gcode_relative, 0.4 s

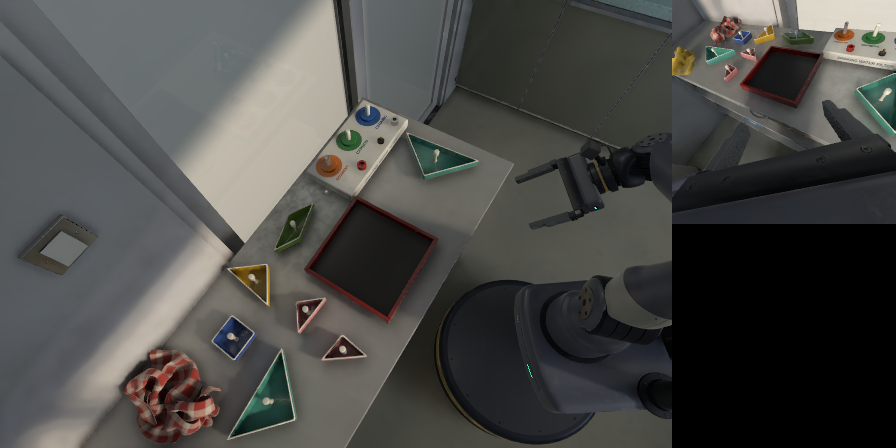R 172 -233 242, 82 0 -57, 3 -100 4, 99. Base. Camera 515 139 1006, 8 -43 -90, -99 5 -11

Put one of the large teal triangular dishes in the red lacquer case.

G91 G1 X25.8 Y-65.7 Z-31.7 A0.5 B2.2 C-14.5 S40.5
